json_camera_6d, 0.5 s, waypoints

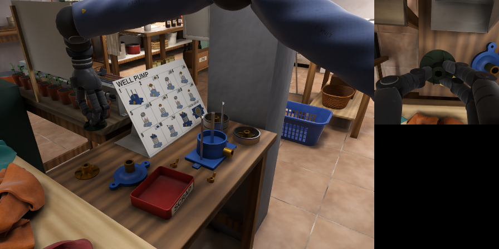R -325 -25 918, 2 89 45, 82 25 -52, 14, tips 0 -18 176, 15 20 178, -15 16 177. Base. Camera 554, -1 -89 -46
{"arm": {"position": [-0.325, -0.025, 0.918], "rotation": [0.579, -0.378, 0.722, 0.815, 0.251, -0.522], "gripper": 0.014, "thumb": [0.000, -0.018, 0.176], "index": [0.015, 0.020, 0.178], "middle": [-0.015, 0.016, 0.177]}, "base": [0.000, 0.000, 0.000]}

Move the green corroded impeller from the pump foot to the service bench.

{"arm": {"position": [-0.323, 0.054, 0.959], "rotation": [0.577, -0.377, 0.724, 0.816, 0.258, -0.516], "gripper": 0.000, "thumb": [0.000, -0.001, 0.168], "index": [0.015, 0.003, 0.171], "middle": [-0.015, 0.005, 0.173]}, "base": [0.000, 0.000, 0.001]}
